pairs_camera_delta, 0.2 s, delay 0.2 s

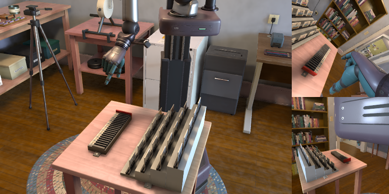R -143 -79 1186, -25 88 40, -33 31 -89, 72, tips 15 -12 123, 15 106 124, 6 43 75, -10 40 66, -21 39 60. Base. Camera 720, 2 -86 -51

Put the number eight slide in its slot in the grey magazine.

position x=+70 y=+8 z=-2 rotation rx=+4.7 ry=+5.8 rz=-5.8 grip=-1 thumb thumb_x=+0 thumb_y=+0 thumb_z=+0 index index_x=+0 index_y=+0 index_z=+0 middle middle_x=+0 middle_y=+1 middle_z=+0 ring ring_x=+0 ring_y=+0 ring_z=+0 little little_x=+0 little_y=-1 little_z=+1
